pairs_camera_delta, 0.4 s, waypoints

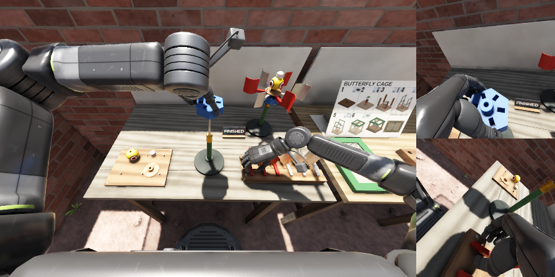R 198 132 604, 1 65 76, -100 0 1, 34, tips 15 22 124, 21 72 125, 4 71 125, -12 72 122, -28 74 109. L 3 -108 431, 38 40 83, 49 67 -55, 75, tips 15 1 125, 21 -89 126, 4 -90 126, -13 -90 122, -28 -87 109. Base. Head 0 50. Camera 613, 0 -64 -77

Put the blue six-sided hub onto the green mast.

R: position x=-1 y=+0 z=+1 rotation rx=+0.1 ry=+0.3 rz=+0.4 grip=-1 thumb thumb_x=+0 thumb_y=-1 thumb_z=+0 index index_x=+0 index_y=+0 index_z=+0 middle middle_x=+0 middle_y=+0 middle_z=+0 ring ring_x=+0 ring_y=+1 ring_z=+0 little little_x=+0 little_y=+0 little_z=+0 | L: position x=+0 y=+6 z=+7 rotation rx=+0.0 ry=+0.0 rz=-0.1 grip=-15 thumb thumb_x=+0 thumb_y=-18 thumb_z=+1 index index_x=+0 index_y=+11 index_z=+0 middle middle_x=+0 middle_y=+6 middle_z=-1 ring ring_x=+0 ring_y=+3 ring_z=+0 | base forward=+0 left=+0 turn_left=+0.0
